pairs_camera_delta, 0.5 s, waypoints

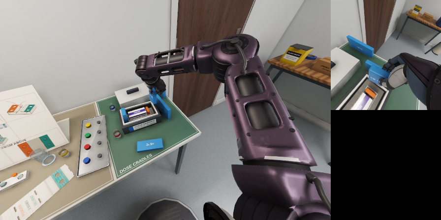R -58 -93 599, -36 49 79, 82 -23 52, 16, tips 13 25 104, 20 53 105, 5 53 105, -8 35 48, -18 34 43. Base. Camera 550, 0 -69 -72

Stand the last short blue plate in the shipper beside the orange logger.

position x=-15 y=+26 z=+5 rotation rx=-0.3 ry=+2.6 rz=+3.0 grip=-15 thumb thumb_x=+2 thumb_y=+15 thumb_z=-5 index index_x=-1 index_y=-8 index_z=-3 middle middle_x=+0 middle_y=-8 middle_z=-3 ring ring_x=+0 ring_y=+1 ring_z=-1 little little_x=+0 little_y=+1 little_z=-1 | base forward=+0 left=+0 turn_left=+0.0
